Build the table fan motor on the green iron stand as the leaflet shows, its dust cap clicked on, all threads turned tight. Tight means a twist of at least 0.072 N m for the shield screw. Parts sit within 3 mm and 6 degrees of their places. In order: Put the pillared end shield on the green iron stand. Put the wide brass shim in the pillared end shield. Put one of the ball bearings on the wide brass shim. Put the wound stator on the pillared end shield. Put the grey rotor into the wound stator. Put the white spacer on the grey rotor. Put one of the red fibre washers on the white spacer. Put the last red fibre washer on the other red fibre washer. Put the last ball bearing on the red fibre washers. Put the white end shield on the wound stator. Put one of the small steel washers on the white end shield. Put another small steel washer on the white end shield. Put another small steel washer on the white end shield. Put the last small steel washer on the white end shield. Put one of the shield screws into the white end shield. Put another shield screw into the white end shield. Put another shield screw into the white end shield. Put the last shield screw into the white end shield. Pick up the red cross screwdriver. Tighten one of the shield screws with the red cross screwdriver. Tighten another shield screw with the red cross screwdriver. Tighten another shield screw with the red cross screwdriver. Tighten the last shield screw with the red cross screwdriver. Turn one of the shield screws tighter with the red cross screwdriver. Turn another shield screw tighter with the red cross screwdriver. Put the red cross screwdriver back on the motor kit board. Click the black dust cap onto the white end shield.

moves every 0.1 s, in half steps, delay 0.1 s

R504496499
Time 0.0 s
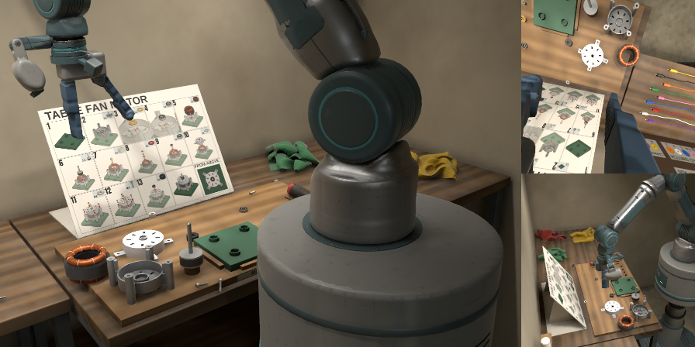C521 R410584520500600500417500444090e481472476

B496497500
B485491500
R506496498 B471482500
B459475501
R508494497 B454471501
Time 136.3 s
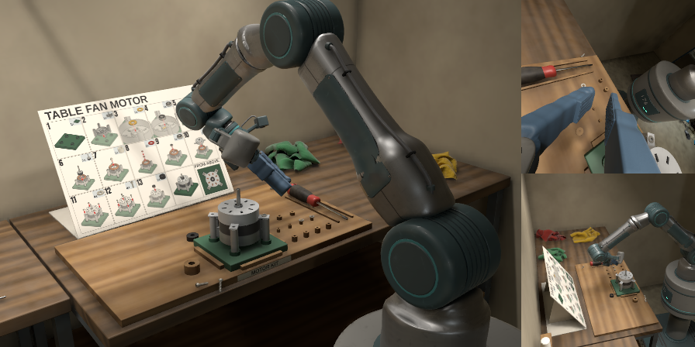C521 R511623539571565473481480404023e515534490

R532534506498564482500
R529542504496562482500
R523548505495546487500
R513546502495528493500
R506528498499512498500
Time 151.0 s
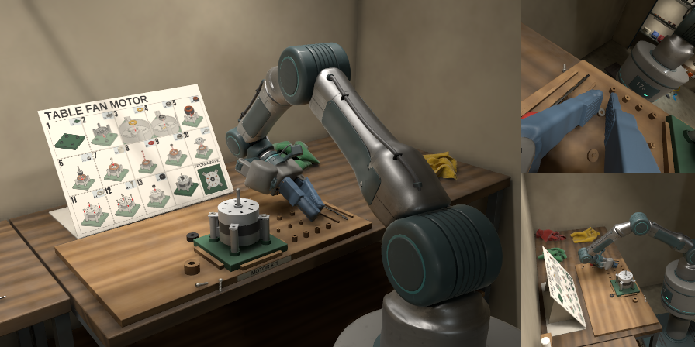C521 R527640544560553440437485423007e522553511

R455430450507536513503
R464446460506530511500
R482474481
hold
hold
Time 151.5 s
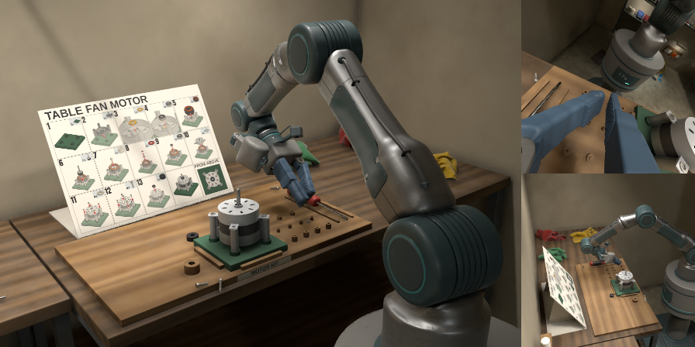C521 R520629537545559433425483436008e526543506

hold
R506500506499494498522
R512502517498486494500
R520510527495480493500
R523518530495476491500
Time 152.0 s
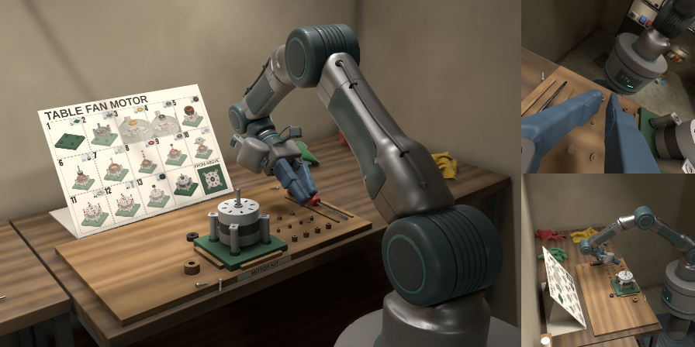C521 R522630540550557435429484432020e525545507

R523522528497478491500
R516520522497482492500
R510510511
hold
R501496497502498499500
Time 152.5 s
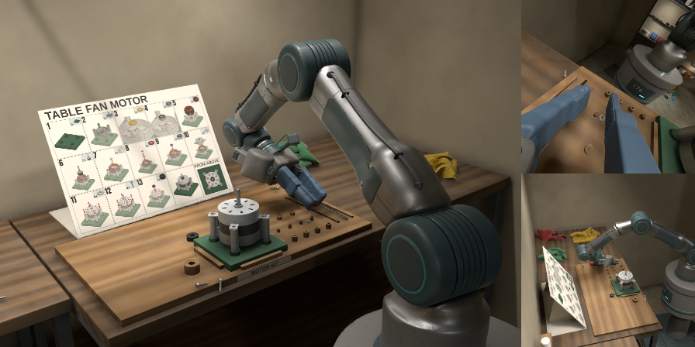C521 R526634546561552441438485423030e522552510

R499498498
R499498498
hold
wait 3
R496504501516508515494
R491510505533516533500
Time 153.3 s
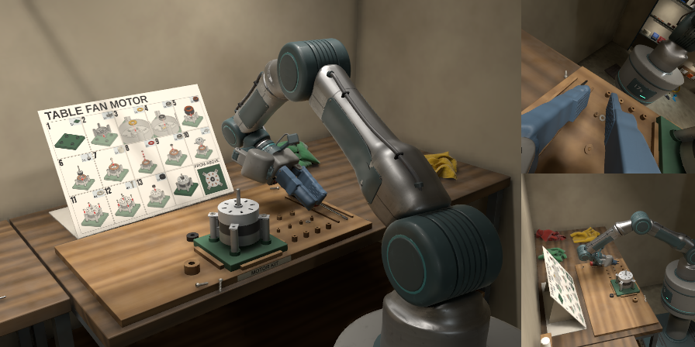C521 R526635546562553442439486422030e523550509

R490510508543520542500
R488512508544518539500
R487514511545518537500
R485512512547520536500
R488510513549520536500
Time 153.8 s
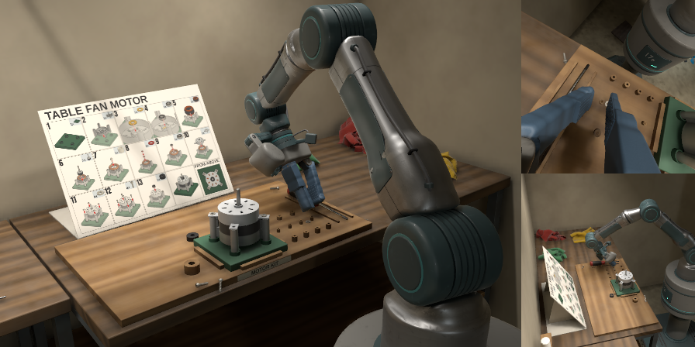C521 R523638548534584457431491428024e532534500

R488510513551520535500
R488512513552520532500
R490512514548518527500
R493512509532512518500
R497514503
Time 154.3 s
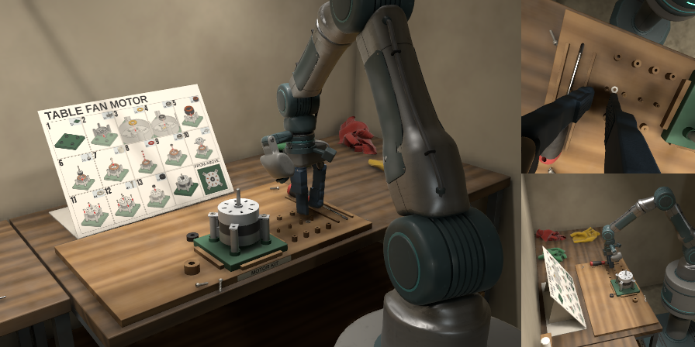C521 R520642551503600494421499439024e542518484

R498514501
R500510500
R501502497
R504498494
R504498492
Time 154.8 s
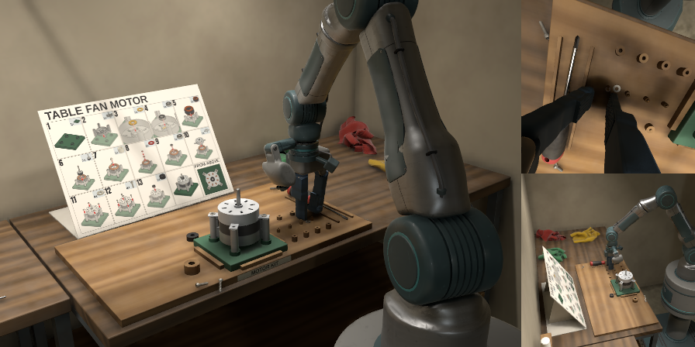C521 R520645552499600500420499440024e543518483

R506498492
R508498487
R513498478
R514500474
R515500476
